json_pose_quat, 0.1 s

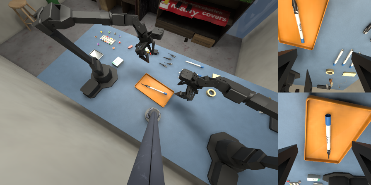R 200 -41 130, -4 49 -87, -99 -15 -4, 66. L 260 191 199, 3 -52 -86, 99 14 -5, 66. Camera -113 30 642, 30 20 -93, 54 -84 0
{"right": {"position": [0.200, -0.041, 0.130], "rotation": [0.179, -0.737, 0.627, 0.178], "gripper": 0.066}, "left": {"position": [0.260, 0.191, 0.199], "rotation": [0.186, 0.625, 0.733, -0.194], "gripper": 0.066}}

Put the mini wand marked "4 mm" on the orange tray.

{"right": {"position": [0.201, -0.047, 0.138], "rotation": [0.177, -0.737, 0.628, 0.177], "gripper": 0.065}, "left": {"rotation": [0.185, 0.625, 0.733, -0.194]}}
